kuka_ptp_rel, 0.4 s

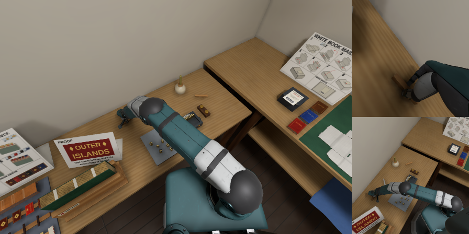R joints -44 81 62 0 -3, 558 494 20, 3 -2 -100, 69 72 0, 5, tips 16 33 125, 15 61 126, 6 44 73. Torso joints 785. Base. Head -2 58. Camera 9 171 923, 53 -2 -85, -3 -100 0

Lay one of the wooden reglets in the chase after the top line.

PTP_REL {A1 -1.45, A2 -0.57, A3 3.37, A4 -6.79, A5 -25.93}
GRIP(0.0)
SET_middle({middle_x 0.0, middle_y 0.1, middle_z -1.1})
